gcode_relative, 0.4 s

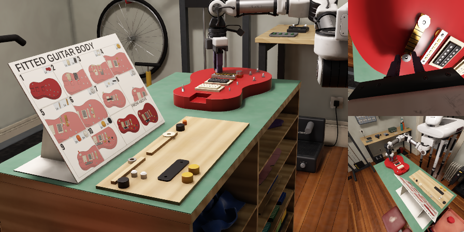R 695 -227 951, 0 0 -100, -60 80 0, 30. Base. Camera 70 1304 1335, 45 -83 -32, -89 -46 -5

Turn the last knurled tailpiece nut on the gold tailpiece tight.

G91 G1 X0.0 Y0.0 Z0.0 A0.0 B0.0 C5.7 S35.3
